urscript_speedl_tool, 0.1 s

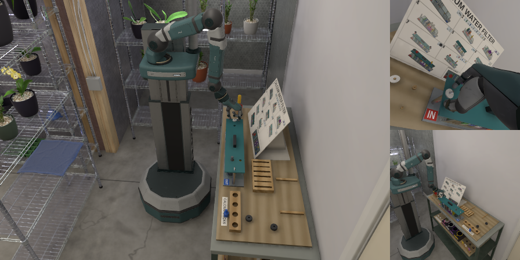R 193 1102 1448, 2 100 -1, 92 -2 -38, 21, tips 15 21 124, 16 71 125, 7 43 73. Base. Camera 1236, -2 63 77, 100 3 0

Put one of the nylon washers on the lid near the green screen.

speedl(in_tool([0.025, -0.003, -0.049, 0.01, 0.00, -0.04]), a=5)
rq_move(194)
set_thumb([0.000, 0.000, 0.000])
set_index([-0.009, 0.013, -0.001])
set_middle([0.000, 0.000, 0.000])
set_base([0.000, 0.000, 0.00])
